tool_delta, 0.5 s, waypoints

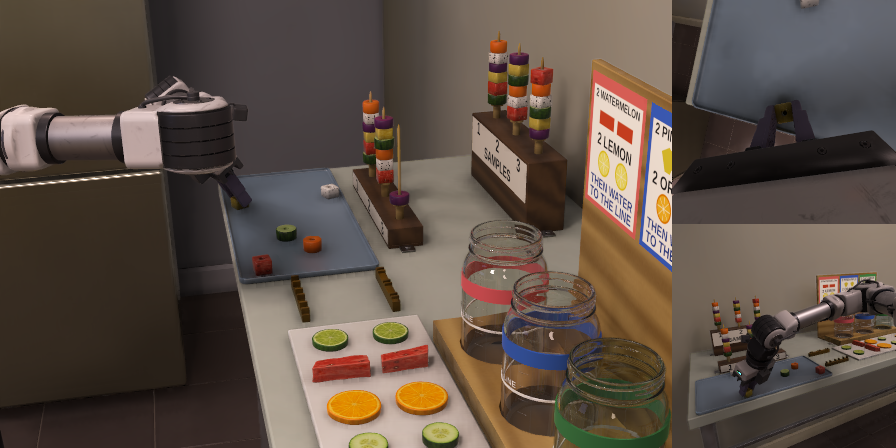R -192 618 1607, 41 86 30, 59 1 -81, 23. Base. Camera 643, -1 39 92, 100 4 0

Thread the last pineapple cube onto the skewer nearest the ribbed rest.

R520506470500500500495 B500500500
